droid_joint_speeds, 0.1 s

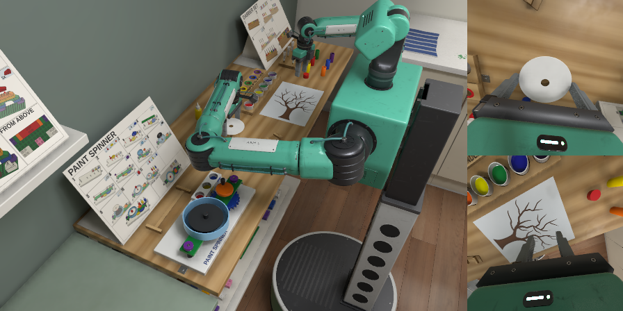R joints 76 91 -75 123 -90 90 47, 415 -473 122, 0 0 -100, -26 -97 0, 45. L joints 80 13 -85 92 80 -93 79, 555 -44 74, 0 0 -100, 0 100 0, 107. Torso joints 681. Base. Camera 0 1052 1050, 33 -66 -68, -90 -44 0

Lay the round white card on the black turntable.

[-0.03, 0.03, 0.03, -0.11, -0.01, 0.00, -0.86, 0.59, 0.20, 0.31, 0.24, 0.37, 0.26, -0.28, 0.06, 0.05, 0.000, 0.000, 0.000, 0.00]
